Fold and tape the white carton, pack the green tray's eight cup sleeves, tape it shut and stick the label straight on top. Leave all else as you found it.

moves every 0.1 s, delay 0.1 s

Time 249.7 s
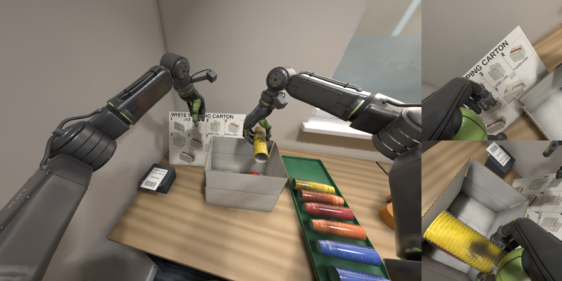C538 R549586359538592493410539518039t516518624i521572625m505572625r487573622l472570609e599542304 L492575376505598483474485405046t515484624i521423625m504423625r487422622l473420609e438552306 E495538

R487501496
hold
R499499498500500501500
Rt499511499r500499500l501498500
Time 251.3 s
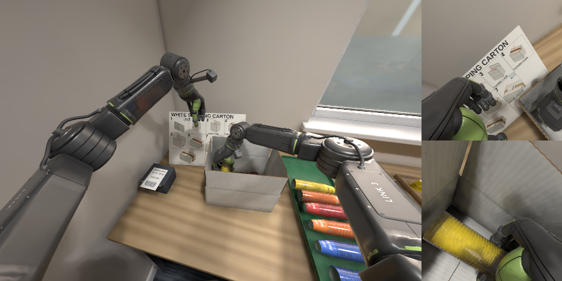C538 R522635360528596496405528513039t515518625i521571625m505572625r487573622l473569609e585567312 L492575376505598483474485405046t515484624i521423625m504423625r487422622l473420609e437552306 E495538

R499522498e496512499
R499515498t500512498i499494499r500499500e495510500
R499508499t500509498i499496499m500497499l500499500e496506500
R500504499t500503500i500498500m500499500l500499500e497504500
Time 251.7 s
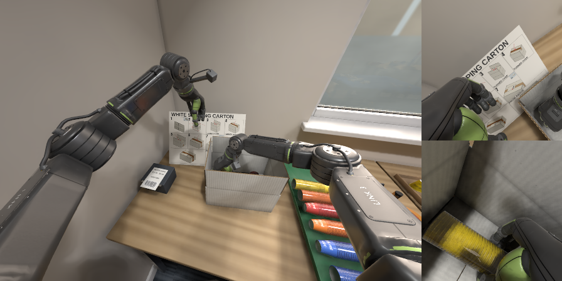C538 R523647360528596496405528513039t515518625i521571625m505572625r487572622l473569609e584572312 L492575376505598483474485405046t515484624i521423625m504423625r487422622l473420609e438552306 E495538

Rt500499500i501501500m500501500r500501500l500501500e498503500
Rt500497500i501503500m500503500r500504500l500504500
Rt500496500i500505500m500505500r500506500l500506500
Rt500491500i500512500m500511500r500510500l500516500
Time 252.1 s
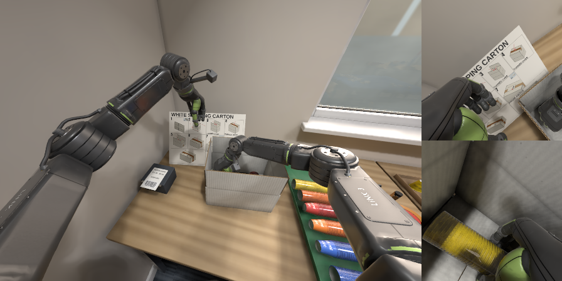C538 R523648360528596496405528513044t516515625i521574625m505574625r487575622l473571609e583573312 L492575376505598483474485405046t515484624i521423625m504423625r487422622l473420609e438552306 E495538

Rt500494500i500509500m500509500r500508500
Rt500498500
hold
hold
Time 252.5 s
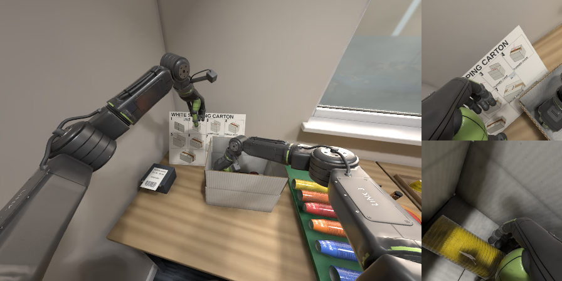C538 R523648360528596496405528513060t515509625i521583626m505584625r487583622l473586609e583573312 L492575376505598483474485405046t515484624i521423625m504423625r487422622l473420609e438552306 E495538

Rm499500500
hold
hold
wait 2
R500499499
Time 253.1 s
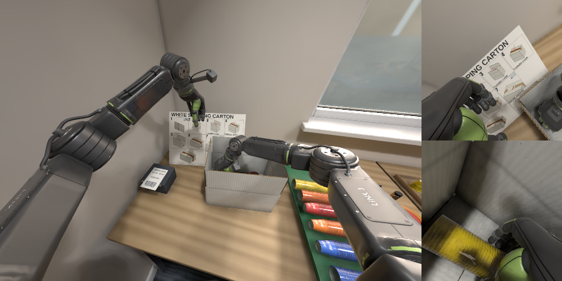C538 R523648360528596496405528513059t515510625i521584626m504584625r487584622l473586609e583573312 L492575376505598483474485405046t515484624i521423625m504423625r487422622l473420609e438552306 E495538

hold
hold
R500493499
R500486499
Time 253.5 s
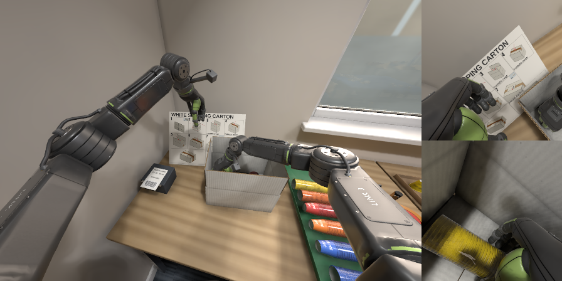C538 R523648360528596496405528513059t515510625i521584626m504584625r487584622l473586609e583573312 L492575376505598483474485405046t515484624i521423625m504423625r487422622l473420609e438552306 E495538

R500473499
R500462499e506480500
R500451499e506474500
R500444499e504472500
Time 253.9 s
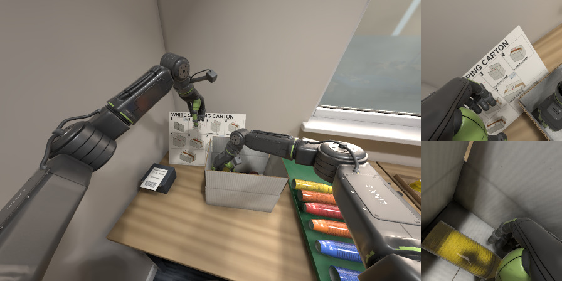C538 R523637360528596496405528513059t515510625i521584626m504584625r487584622l473586609e586567312 L492575376505598483474485405046t515484624i521423625m504423625r487422622l473420609e438552306 E495538

R499441499e501473500
R499442499e500473499
R499442499e499474498
R502442500500502500500t500497500i500504500m500504500r500504500l500501500e498475498
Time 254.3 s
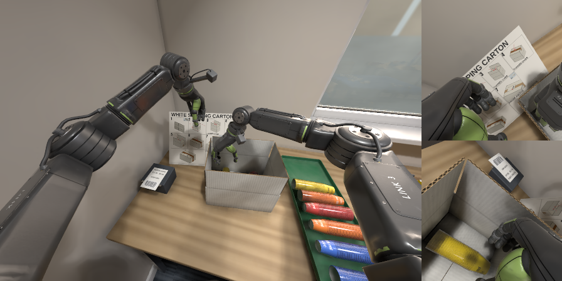C538 R523613360528596496405528513059t515510625i521584626m504584625r487584622l473586609e588555311 L492575376505598483474485405046t515484624i521423625m504423625r487422622l473420609e438552306 E495538

R516448501502507501500e511477492
R532455503504513503500l500501500
R542461505504518504500l500502500
R546467505504520505500
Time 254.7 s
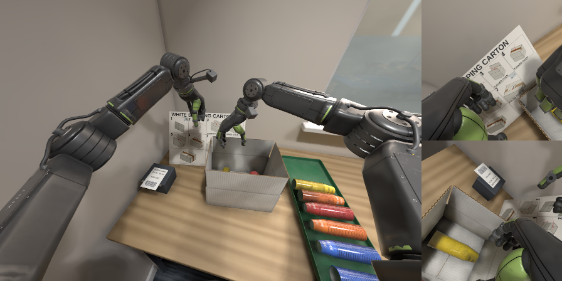C538 R532588361524597497407524528065t515507625i521587626m504588625r487587622l473588609e598543305 L492575376505598483474485405046t515484624i521423625m504423625r487422622l473420609e438552306 E495538

R547476506505521505500
R548485505504522504500e531498476
R549495503503522504500e530501475
R550503502504522504500e530506473
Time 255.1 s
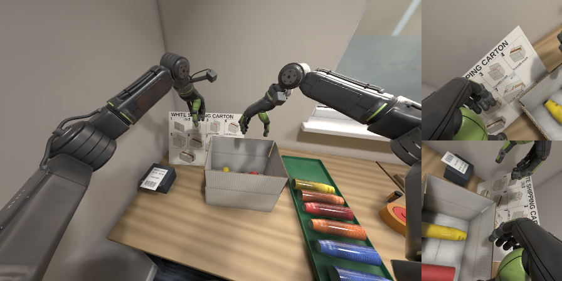C538 R553579364515599496420514558066t515507625i521587626m504588625r487587622l472589609e612543294 L492575376505598483474485405046t515484624i521423625m504423625r487422622l473420609e437552306 E495538

R551512500503521504500
R550517497502520503500
R549522495502520502500
R548524493502520502500
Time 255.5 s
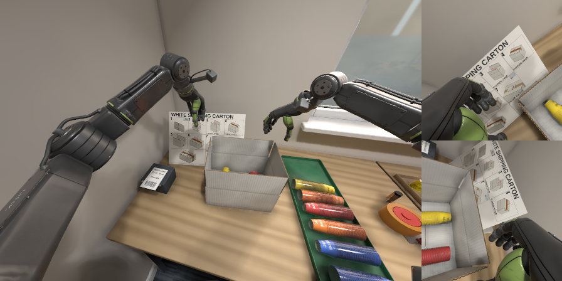C538 R573584364508600496439508579066t515507625i521587626m504588625r487587622l472589609e622547284 L492575376505598483474485405046t515484624i521423625m504423625r487422622l473420609e437552306 E495538

R547526492502519502500
R546527492502518502500
R545528491502518502500
R545529490501518501500
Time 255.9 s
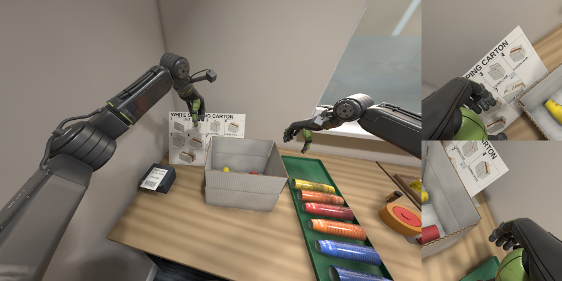C538 R597598361503600498467503594066t515507625i521587626m504588625r487587622l472589609e632555268 L492575376505598483474485405046t515484624i521423625m504423625r487422622l473420609e437552306 E495538

R544528490501517501500
R541527490501517501500
R538525491501516500500
R534522493501515500500
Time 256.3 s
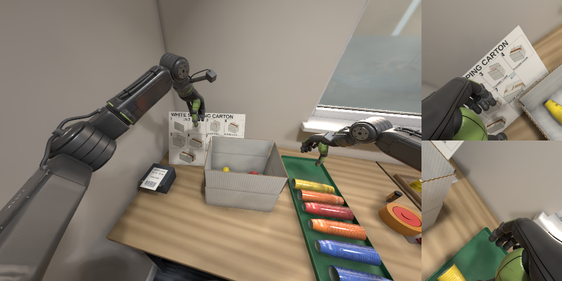C538 R616611357500600498493502600066t515507625i521587626m504588625r487587622l472589609e635559260 L492575376505598483474485405046t515484624i521423625m504423625r487422622l473420609e437552306 E495538

R530519494501514500500
R526516495501512500500
R522513496501511499500
R517510497500509499500
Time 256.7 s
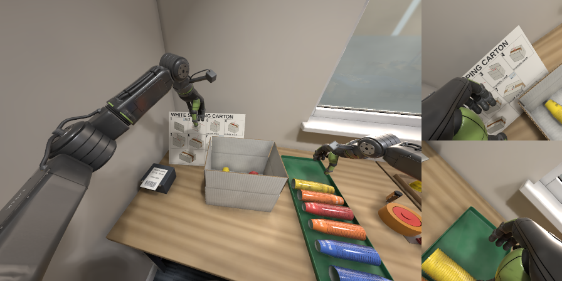C538 R629620355500600500513500599066t515507625i521587626m504588625r487587622l472589609e636560257 L492575376505598483474485405046t515484624i521423625m504423625r487422622l473420609e437552306 E495538

R509504498500505500500
hold
hold
hold
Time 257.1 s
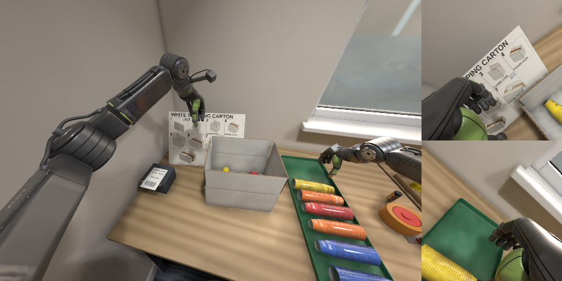C538 R633622355500600500520500598066t515507625i521587626m504588625r487587622l472589609e636560257 L492575376505598483474485405046t515484624i521423625m504423625r487422622l473420609e437552306 E495538

hold
hold
R498498499
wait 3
R498514493487502502500t500501500i500499500m500499500r500498500l500498500e495497518 Le503500500
R496531487476503505500t500506500i499497500m500498500e490497533
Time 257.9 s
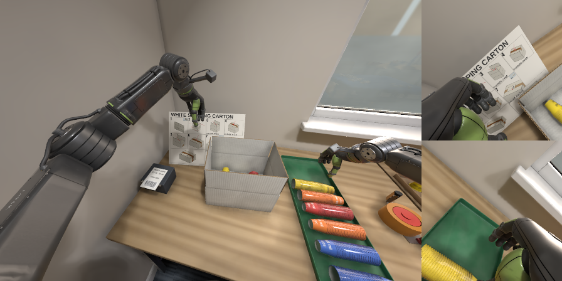C538 R633623355499600497520503598066t515507625i521587626m504588625r487587622l472589609e636560257 L492575376505598483474485405046t515484624i521423625m504423625r487422622l473420609e437552306 E495538

R496536491483502504500t500501500i500499500m500499500
R498538495494500501500t500505500i500497500m500498500
R500535497499500500500t500501500i500499500
R499529498t500506500i500497500m500498500
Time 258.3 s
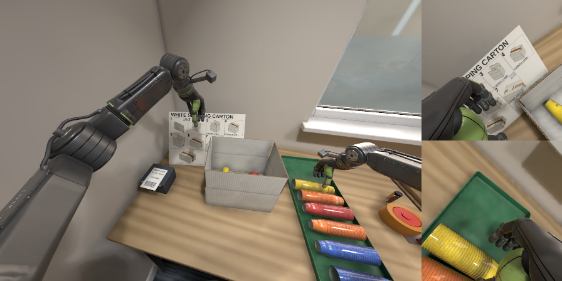C538 R632642351494597476522525594059t516511625i521584626m504585625r487586622l472587609e632562268 L492575376505598483474485405046t515484624i521423625m504423625r487422622l473420609e437552306 E495538

R499522498t499497500i500501500m500499500
R499516499i500501500
R499510499i500501500
R498506499t500503500i500495500m500495500r500495500l500495500
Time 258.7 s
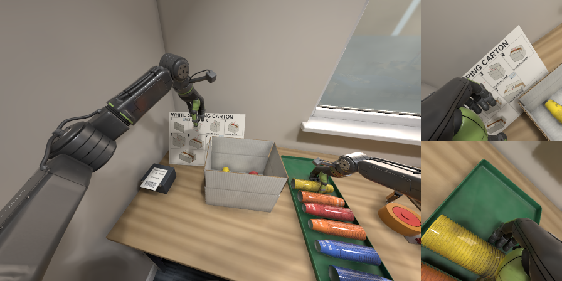C538 R632650351494597476522524594061t515509625i521585626m504585625r487586622l472587609e631564270 L492575376505598483474485405046t515484624i521423625m504423625r487422622l473420609e437552306 E495538

Rt500503500i500495500
Ri500495500m500495500r500495500l500496500
Rt500503500i500495500m500495500r500495500l500496500
Rt500503500i500495500m500495500r500495500l500496500
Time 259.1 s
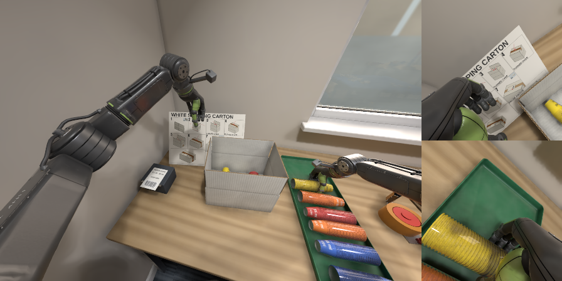C538 R632650351494597477522524595051t515512625i521579625m504578626r487579622l473581609e631565270 L492575376505598483474485405046t515484624i521423625m504423625r487422622l473420609e437552306 E495538

Rt500503500i500495500m500495500r500495500l500496500
Rt500504500i500495500m500494500r500495500l500496500
Rt500499500i500495500m500500499r500495500l500496500
Ri500495500r500498500l500496500
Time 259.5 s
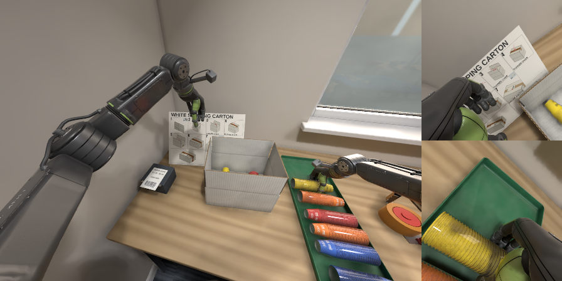C538 R632651351494597476522524594046t515513625i521573626m504574626r487574622l472576609e631565270 L492575376505598483474485405046t515484624i521423625m504423625r487422622l473420609e437552306 E495538

Rt500505499i500499499m500498499l500494500
Rt500512499i500499500m500496500r500499500
Rt501516498i500497499m500495500
Rt500513498i500495499
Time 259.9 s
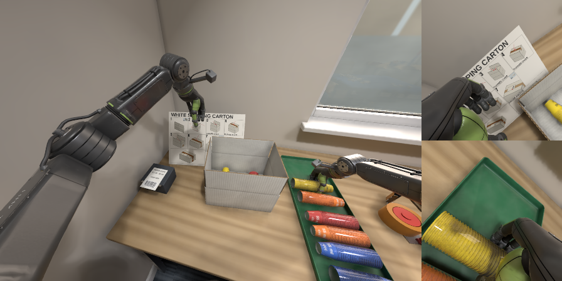C538 R632651351494597476522524594043t516515625i521573625m504574625r487573622l472571609e631565270 L492575376505598483474485405046t515484624i521423625m504423625r487422622l473420609e437552306 E495538

Rt500512498i500493499m501494499r500497499l500498500
hold
Rt499511499i500493499
hold
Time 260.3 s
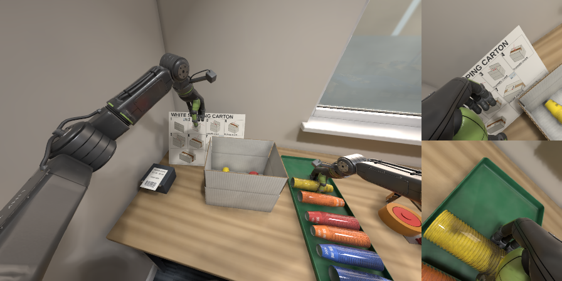C538 R632651351494597476522524594040t516516624i521572625m504572625r487572621l472569609e631565270 L492575376505598483474485405046t515484624i521423625m504423625r487422622l473420609e437552306 E495538

hold
R499493499
R500487499
R500476499
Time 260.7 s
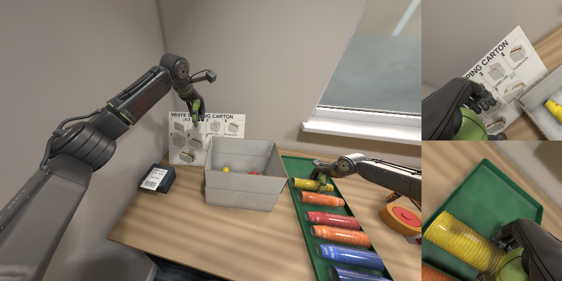C538 R632648351494597476522524594040t516517625i521571625m504571625r487572621l472569609e631564270 L492575376505598483474485405046t515484624i521423625m504423625r487422622l473420609e437552306 E495538

R499465499
R499455499
R498449500500498500500
R490449504497490499500e499488503 Le503501500
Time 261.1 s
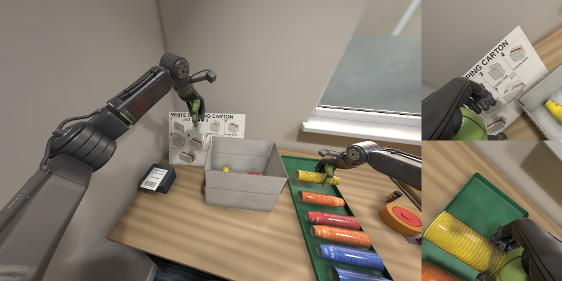C538 R631631351495597477521524595039t516517625i521571625m504571625r487572621l472569609e633560265 L492575376505598483474485405046t515484624i521423625m504423625r487422622l473420609e437552306 E495538

R481452508495482498500e494487515
R475454510494479498500t498511498r501499500l501499500e491487520
R472455509494478499500
R468456507495478500500
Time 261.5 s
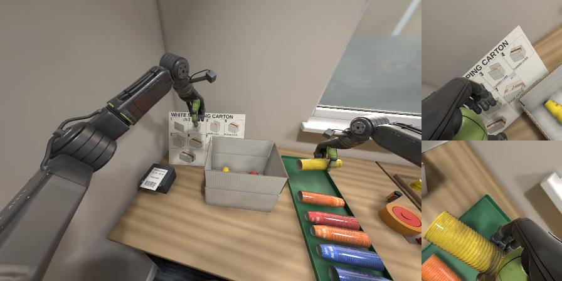C538 R622610355505595469493531595039t515517624i521571625m504571625r488572621l473569609e630554272 L492575376505598483474485405046t515484624i521423625m504423625r487422622l473420609e437552306 E495538

R466459506496479500500
R462462506496478500500
R459465505496478500500
R456470504497478500500e482485523
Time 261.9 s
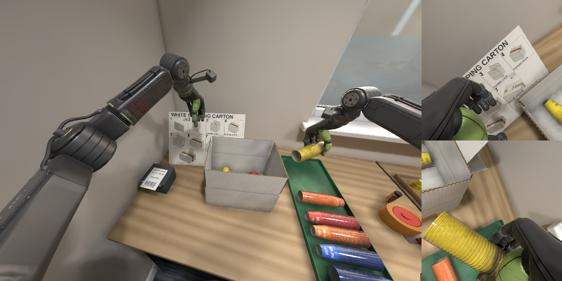C538 R606594357517593467462537585039t515517624i521571625m504571625r488572621l473569609e624549281 L492575376505598483474485405046t515484624i521423625m504423625r487422622l473420609e437552306 E495538

R453474503498478501500
R451480502498478501500
R450485501498478501500
R449490499499478501500
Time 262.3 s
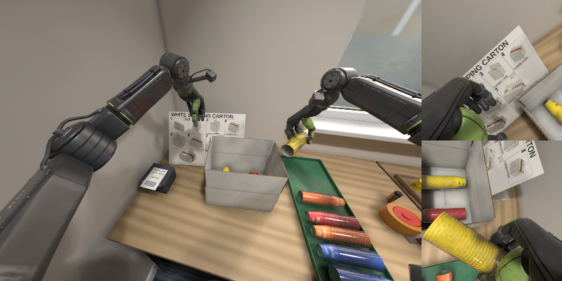C538 R588585359525592471439538569039t515517624i521571625m504571625r488572621l473569609e618545288 L492574376505598483474485405046t515484624i521423625m504423625r487422622l473420609e437552306 E495538

R449494498499478500500e479495519
R450498497499479500500e478494518
R452500496500480501500
R456502496500481501500
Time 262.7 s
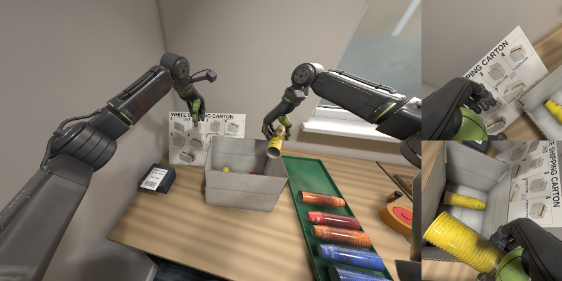C538 R565584359534592481418539541039t515517624i521571625m504571625r488572621l473569609e607542298 L492575376505598483474485405046t515484624i521423625m504423625r487422622l473420609e438552306 E495538

R460503496500483501500
R466504495501485501500
R470505495501487500500
R475504496501489500500e485498509
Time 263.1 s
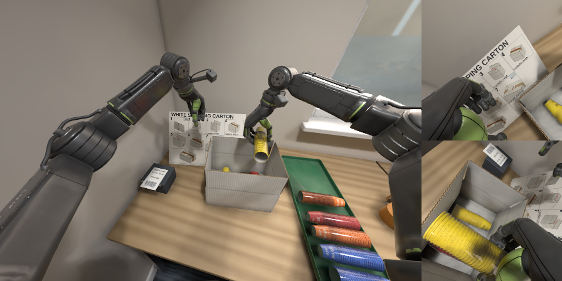C538 R549586358537592490410539521039t515517624i521571625m504571625r488572621l473569609e600543303 L492575376505598483474485405046t515484624i521423625m504423625r487422622l473420609e438552306 E495538

R480503496501491500500t500510498m499495498e488499507
R488501497500495500500e493502504
R496500498500498500500e496501503
hold
